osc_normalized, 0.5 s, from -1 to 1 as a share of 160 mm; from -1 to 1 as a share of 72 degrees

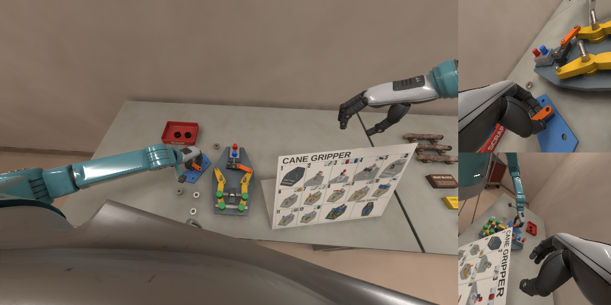R 464 -210 1112, 1 0 -100, 19 98 0, 44, tips 15 17 124, 24 76 125, 7 76 125. L 396 248 801, 0 0 -100, -95 31 0, 14, tips 15 -31 124, 24 -59 126, 6 -60 126. Base. Head 16 57. Camera 111 19 1425, 52 15 -84, 27 -96 0

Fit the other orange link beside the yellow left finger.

[0.000, 0.000, 0.000, 0.000, 0.000, 0.000, 0.09, 0.000, 0.000, 0.000, 0.000, 0.000, 0.000, 0.000, 0.000, 0.000, 0.004, -0.018, 0.120, 0.000, 0.000, 0.021, 1.00, 0.003, -0.033, -0.007, -0.003, 0.020, -0.009, 0.001, 0.022, -0.012, 0.000, 0.000, 0.000, 0.000, 0.000]
